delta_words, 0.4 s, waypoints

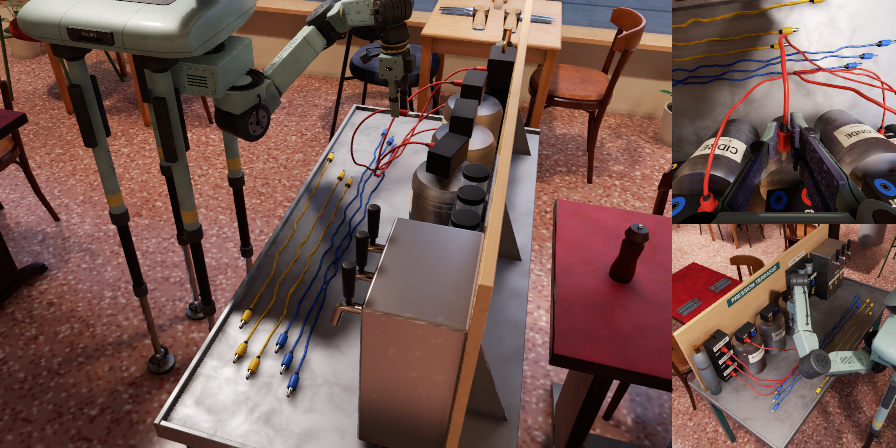R 148 658 1307, 10 99 0, 41 -5 91, 15. Base. Camera 922, 0 62 79, 100 0 0

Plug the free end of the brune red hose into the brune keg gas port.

R right 73 away 7 ccw 7 tipright 1 close 15 B500500500
